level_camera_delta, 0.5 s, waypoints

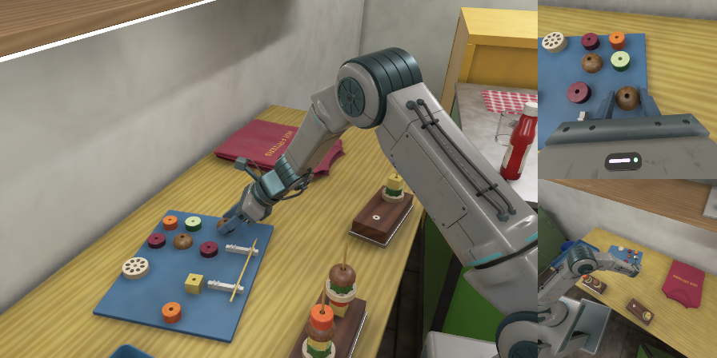R -102 630 812, -70 71 10, 15 1 99, 44. Base. Camera 657, 0 53 85, 100 0 0

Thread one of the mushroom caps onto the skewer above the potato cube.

R524455501500503500499 B500500500
